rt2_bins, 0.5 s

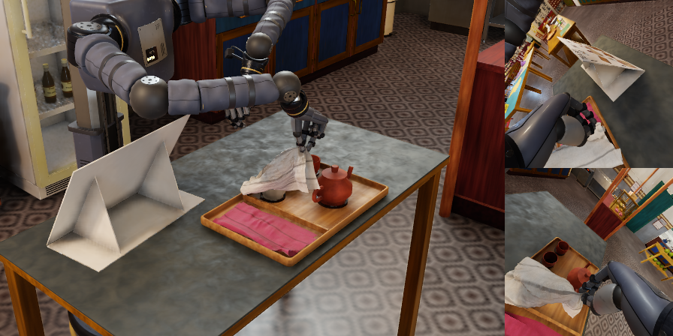R 619 -99 1009, 2 -1 -100, 30 95 -1, 0, tips 16 41 123, 26 50 126, 6 53 123, -10 43 56, -22 42 51. L 405 -35 1010, 12 5 -99, 30 95 9, 0, tips 17 -46 121, 23 -54 124, 5 -42 122, -10 -43 56, -22 -42 51. Base. Camera 1073 -1495 1710, -35 81 -46, 92 40 0

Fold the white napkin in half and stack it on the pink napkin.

0 131 126 128 130 127 129 255 128 128 128 128 128 128 128 128 128 128 128 128 128 128 128 130 126 128 130 128 127 255 128 136 131 129 125 130 129 123 131 128 127 127 128 127 126 128 128 128
